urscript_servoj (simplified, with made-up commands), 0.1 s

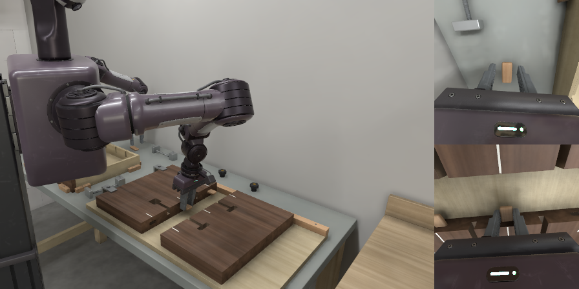R joints 96 14 -119 101 -54 4 -115, 401 2 30, -6 13 -99, -94 -34 1, 23. L joints 88 63 -125 41 -63 26 -8, 442 655 30, 0 0 -100, -99 -12 0, 40. Torso joints 788. Base. Camera -35 -906 630, 48 80 -35, 86 -51 3
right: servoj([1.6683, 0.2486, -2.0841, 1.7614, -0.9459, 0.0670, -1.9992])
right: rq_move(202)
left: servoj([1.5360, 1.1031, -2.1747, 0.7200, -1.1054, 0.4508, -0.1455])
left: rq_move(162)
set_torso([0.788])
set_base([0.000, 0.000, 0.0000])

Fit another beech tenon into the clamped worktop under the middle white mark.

right: servoj([1.6638, 0.2490, -2.0763, 1.7671, -0.9275, 0.0690, -2.0018])
right: rq_move(223)
left: servoj([1.5314, 1.1006, -2.1760, 0.7122, -1.1026, 0.4579, -0.1479])
set_base([0.000, 0.000, 0.0001])
